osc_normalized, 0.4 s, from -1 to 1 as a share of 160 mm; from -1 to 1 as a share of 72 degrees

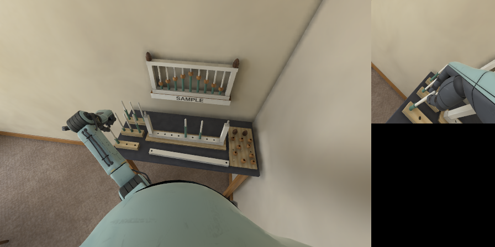R 665 332 998, 6 -1 -100, 99 -12 6, 0, tips 19 43 148, 22 66 150, 8 53 86, -13 49 76. Base. Head -9 53. Camera 104 -12 1687, 60 -10 -79, -16 -99 0

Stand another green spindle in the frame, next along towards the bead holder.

[0.000, 0.000, 0.058, 0.000, 0.000, 0.000, 1.00, 0.000, 0.000, 0.000, 0.000, 0.000, 0.000, 0.000, 0.001, -0.040, 0.000, 0.004, -0.028, 0.000, 0.000, 0.000, 0.000, 0.000]
